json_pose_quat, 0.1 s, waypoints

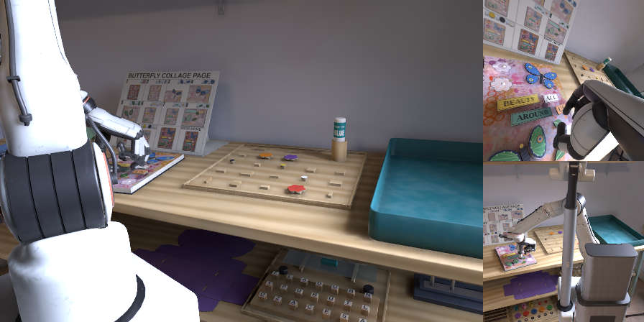R 371 419 29, -1 1 -100, 93 -36 -1, 10, tips 24 45 155, 25 90 157, 9 63 96, -14 58 86, -30 57 78. Base. Camera -88 -465 353, 69 66 -31, 68 -73 -4
{"arm": {"position": [0.371, 0.419, 0.029], "rotation": [0.005, -0.825, -0.566, 0.000], "gripper": 0.010, "thumb": [0.024, 0.045, 0.155], "index": [0.025, 0.090, 0.157], "middle": [0.009, 0.063, 0.096], "ring": [-0.014, 0.058, 0.086], "little": [-0.030, 0.057, 0.078]}, "base": [0.000, 0.000, 0.000]}

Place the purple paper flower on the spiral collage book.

{"arm": {"position": [0.404, 0.396, 0.044], "rotation": [0.005, -0.825, -0.565, 0.001], "gripper": 0.024, "thumb": [0.023, 0.034, 0.156], "index": [0.023, 0.099, 0.157], "middle": [0.009, 0.062, 0.103], "ring": [-0.014, 0.058, 0.089], "little": [-0.031, 0.057, 0.080]}}
